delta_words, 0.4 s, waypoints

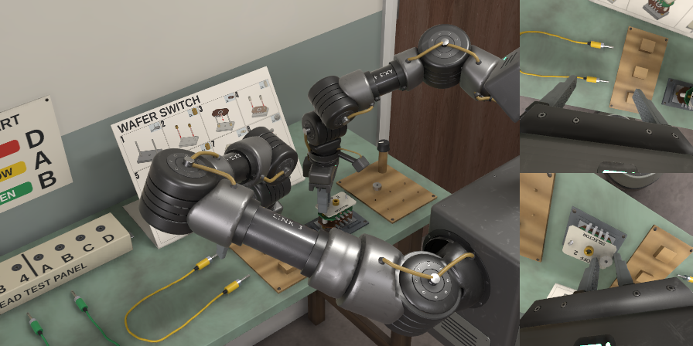R 87 1033 1256, 0 100 0, -25 0 -97, 27. L -88 990 1095, -25 91 32, 79 0 61, 100. Base. Camera 1120, -3 60 80, 100 6 0

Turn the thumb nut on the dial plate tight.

R right 1 ccw 59 L right 1 away 1 B500500500
